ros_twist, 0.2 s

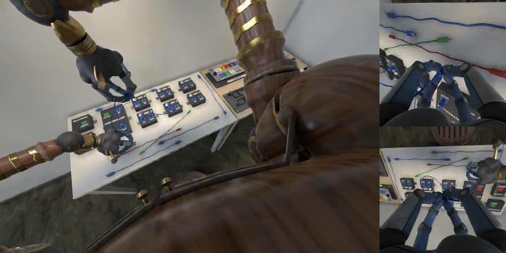R 514 32 381, 0 -17 -99, 71 70 -12, 12, tips 0 -13 177, 17 -4 178, -5 18 179, -11 0 176. L 492 162 52, 11 -49 -87, -77 51 -38, 14, tips 0 14 177, 20 2 179, -3 -19 179, -14 0 176. Base. Camera 94 -27 758, 42 -22 -88, -46 -89 0

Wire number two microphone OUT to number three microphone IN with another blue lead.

right_twist: {linear: {x: 0.000, y: 0.000, z: 0.000}, angular: {x: 0.00, y: 0.00, z: 0.00}}
right_gripper: {position: 0.000}
right_thumb: {thumb_x: 0.000, thumb_y: 0.000, thumb_z: 0.000}
right_index: {index_x: 0.000, index_y: 0.000, index_z: 0.000}
right_middle: {middle_x: 0.000, middle_y: 0.000, middle_z: 0.000}
right_ring: {ring_x: 0.000, ring_y: 0.000, ring_z: 0.000}
left_twist: {linear: {x: 0.001, y: -0.001, z: 0.007}, angular: {x: 0.00, y: 0.00, z: 0.00}}
left_gripper: {position: 0.000}
left_thumb: {thumb_x: 0.000, thumb_y: 0.000, thumb_z: 0.000}
left_index: {index_x: 0.000, index_y: 0.000, index_z: 0.000}
left_middle: {middle_x: 0.000, middle_y: 0.000, middle_z: 0.000}
left_ring: {ring_x: 0.000, ring_y: 0.000, ring_z: 0.000}
cmd_vel: {linear: {x: 0.000, y: 0.000}, angular: {z: 0.00}}
